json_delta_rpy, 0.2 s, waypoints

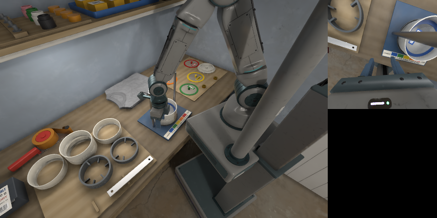R 234 322 154, 0 -1 -100, 70 -71 0, 48. Base. Camera -195 511 736, 62 -30 -73, -47 -88 -3

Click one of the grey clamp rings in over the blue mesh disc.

{"arm": {"position": {"x": -1.1, "y": 54.6, "z": -12.2}, "rotation": {"roll": 0.1, "pitch": 0.1, "yaw": 7.3}}}
